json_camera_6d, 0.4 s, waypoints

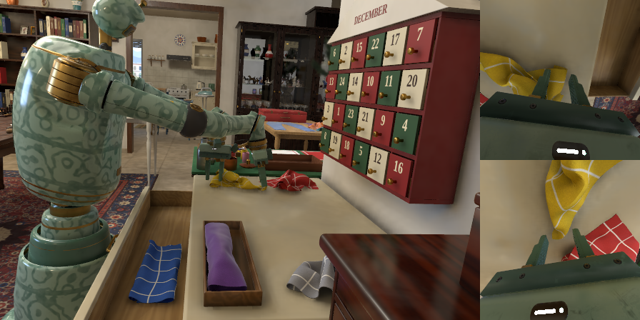R 84 76 1238, 16 97 21, -3 -21 98, 48. L -95 63 1254, -7 99 14, -99 -8 10, 37. Base. Camera 1118, 6 -98 -21
{"right": {"position": [0.084, 0.076, 1.238], "rotation": [-0.987, 0.163, 0.001, -0.033, -0.205, 0.978], "gripper": 0.048}, "left": {"position": [-0.095, 0.063, 1.254], "rotation": [-0.112, 0.132, -0.985, -0.991, -0.082, 0.102], "gripper": 0.037}, "base": [0.000, 0.000, 0.000]}

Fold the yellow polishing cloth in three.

{"right": {"position": [0.083, 0.094, 1.243], "rotation": [-0.986, 0.165, 0.001, -0.033, -0.206, 0.978], "gripper": 0.048}, "left": {"position": [-0.095, 0.082, 1.259], "rotation": [-0.112, 0.132, -0.985, -0.992, -0.080, 0.102], "gripper": 0.037}, "base": [0.000, 0.000, 0.000]}
